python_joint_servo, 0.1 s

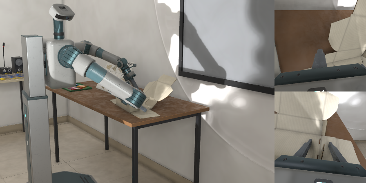R joints 53 34 -91 128 0 -94 91, 579 -110 19, 80 1 -61, 1 -100 0, 76. L joints 90 47 -109 99 75 -42 63, 707 218 63, 40 -31 -86, -1 -94 34, 0. Torso joints 656. Base. Camera -464 -2239 652, 42 88 -21, 90 -43 0
right.servo_j([0.931, 0.590, -1.594, 2.234, -0.004, -1.635, 1.585])
right.gripper.move(0.076)
left.servo_j([1.563, 0.821, -1.900, 1.733, 1.313, -0.732, 1.097])
left.gripper.move(0.000)
torso.move(0.656)
base.move(0.000, 0.000, 0.000)

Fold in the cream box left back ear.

right.servo_j([0.931, 0.591, -1.596, 2.228, 0.008, -1.629, 1.582])
left.servo_j([1.538, 0.779, -1.936, 1.745, 1.263, -0.746, 1.155])
torso.move(0.653)
